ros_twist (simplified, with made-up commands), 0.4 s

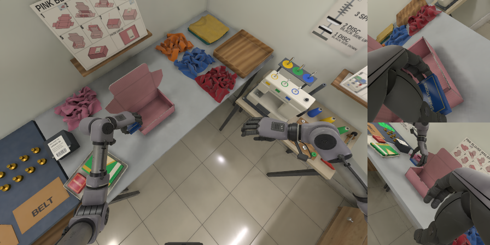R 388 -282 1054, 10 29 -95, 29 90 31, 47, tips 15 16 125, 23 78 125, 5 78 125, -14 78 122, -35 78 109. L 474 261 923, 3 -4 -100, -67 74 -5, 64, tips 15 -5 124, 24 -83 125, 5 -84 125, -14 -84 121, -35 -79 109. Base. Head 0 69. Camera 216 0 1654, 36 0 -93, 0 -100 0

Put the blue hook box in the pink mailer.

right_twist: {linear: {x: 0.000, y: 0.000, z: 0.000}, angular: {x: 0.00, y: 0.00, z: 0.00}}
right_gripper: {position: 0.046}
right_thumb: {thumb_x: 0.000, thumb_y: 0.000, thumb_z: 0.000}
right_index: {index_x: 0.000, index_y: 0.000, index_z: 0.000}
right_middle: {middle_x: 0.000, middle_y: 0.000, middle_z: 0.000}
right_ring: {ring_x: 0.000, ring_y: 0.000, ring_z: 0.000}
right_little: {little_x: 0.000, little_y: 0.000, little_z: 0.000}
left_twist: {linear: {x: 0.157, y: -0.147, z: -0.014}, angular: {x: 0.00, y: 0.00, z: 0.00}}
left_gripper: {position: 0.049}
left_thumb: {thumb_x: 0.000, thumb_y: 0.000, thumb_z: 0.000}
left_index: {index_x: 0.000, index_y: 0.000, index_z: 0.000}
left_middle: {middle_x: 0.000, middle_y: 0.000, middle_z: 0.000}
left_ring: {ring_x: 0.000, ring_y: 0.000, ring_z: 0.000}
left_little: {little_x: 0.000, little_y: 0.000, little_z: 0.000}
cmd_vel: {linear: {x: 0.000, y: 0.000}, angular: {z: 0.000}}
head: {pan: 0.00, tilt: 0.00}
